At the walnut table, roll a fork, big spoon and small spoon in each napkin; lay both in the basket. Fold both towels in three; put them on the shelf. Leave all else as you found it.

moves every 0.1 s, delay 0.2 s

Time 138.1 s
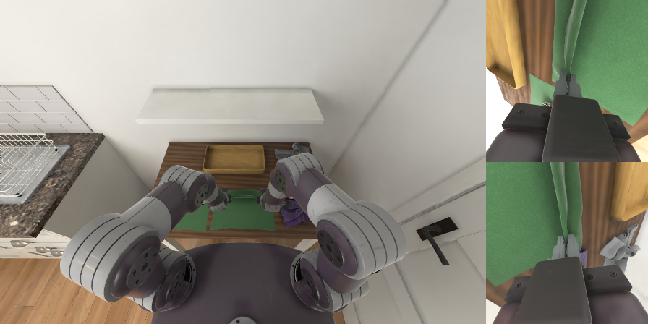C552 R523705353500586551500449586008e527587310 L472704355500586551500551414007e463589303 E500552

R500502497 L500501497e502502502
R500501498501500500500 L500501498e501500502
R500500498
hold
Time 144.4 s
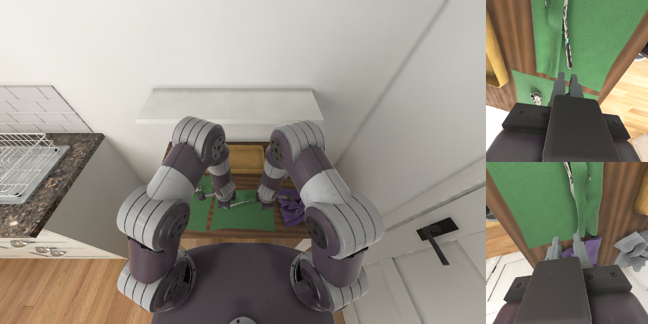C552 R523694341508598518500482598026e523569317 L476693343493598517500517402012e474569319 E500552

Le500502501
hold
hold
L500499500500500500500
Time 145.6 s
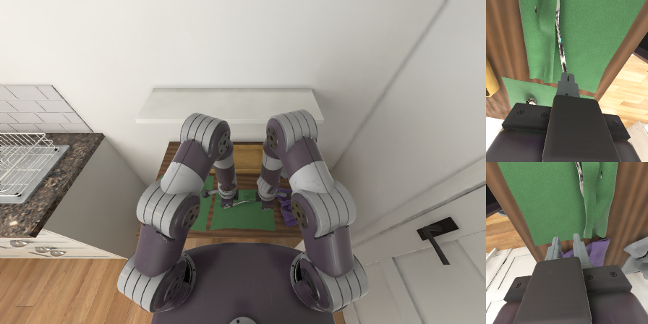C552 R523695338507600506500494600026e522569325 L478696343493600506500506400001e476571324 E500552

R498506484495499503504 L505515494496500497500
R499504486498500502500e499503507 L503514496e501509504
R500502487e500502500 L502510497499500498500e501511504
R500502484500500502500e502503493 L502509497e500505504
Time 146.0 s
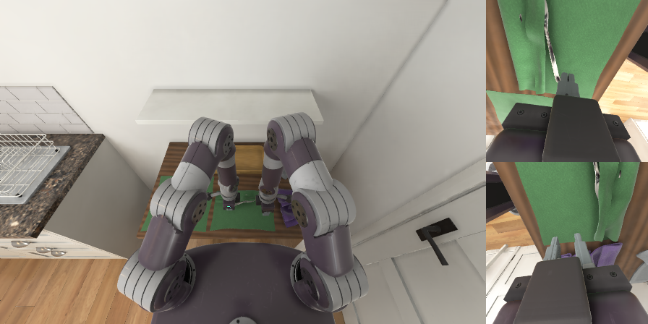C552 R522698333504600498500502600030e522572326 L481704340497600497500497400001e477578329 E500552

R499502485 L501510497500500499500e502511506
R500503484501500502500 L501510498
R500503485502500502503 L501508498500500499500
R500502488 L501505498
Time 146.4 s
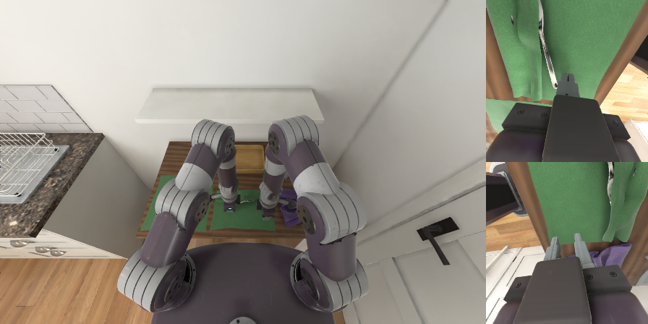C552 R522699328502600498500502600030e523571323 L482708340499600496500496400001e478581331 E500552

R500501492 L500502499
hold
hold
L500500499
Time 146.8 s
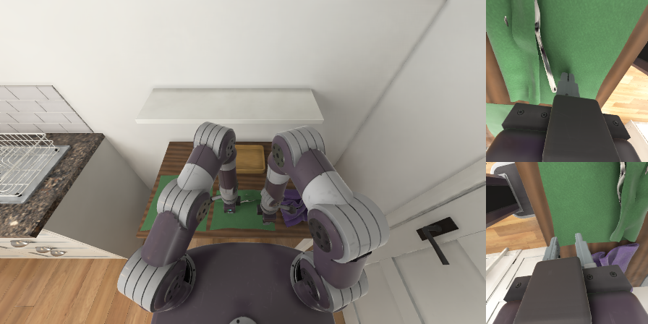C552 R522700324501600500500500600033e524573316 L482710340499600496500496400001e478584333 E500552

R500499498
hold
hold
hold
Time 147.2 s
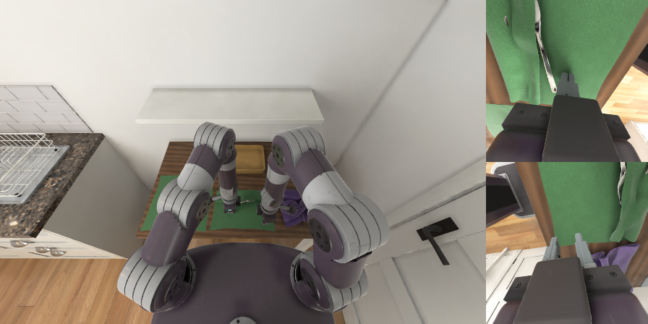C552 R522700324501600500500500600033e524573316 L482710340499600496500496400001e478584333 E500552

hold
L500499500
L500499501
L500499503
L499499504
L499499504
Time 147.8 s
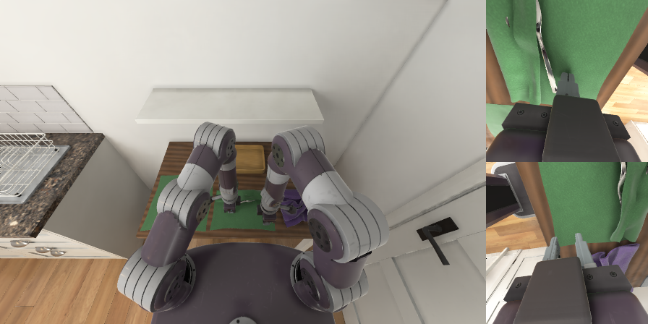C552 R522700324501600500500500600033e524573316 L482710340499600496500496400001e478584333 E500552

L500500504
L500500505
L500499505
L500499505
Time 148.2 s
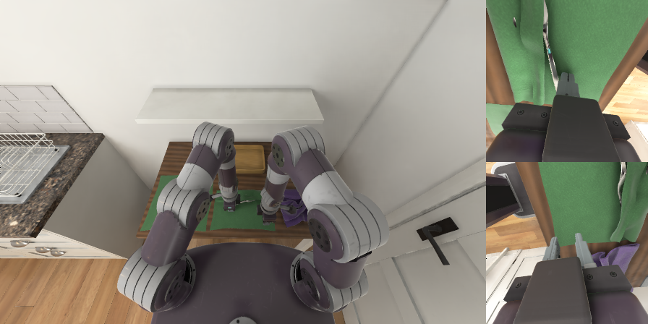C552 R522700324501600500500500600033e524573316 L482710342499600496500496400001e478584333 E500552

L500499505
L500499505
L500499505
L499499504
